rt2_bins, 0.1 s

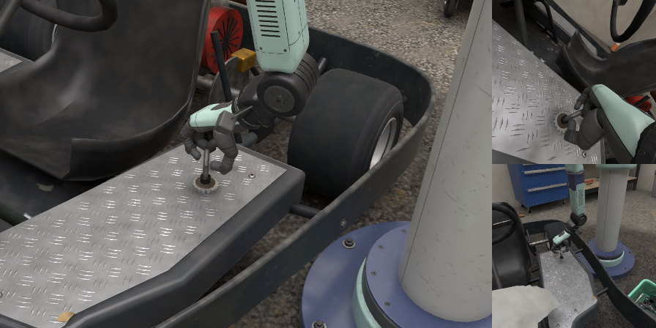R 325 -283 279, 10 -2 -99, 46 -89 7, 11, tips 18 28 106, 17 66 108, 6 43 74, -10 40 66, -22 39 59. Camera 621 459 926, -35 -70 -63, -91 42 3

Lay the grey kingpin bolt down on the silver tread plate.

0 128 128 129 126 130 137 225 128 128 128 128 128 128 128 128 128 128 128 128 128 128 128
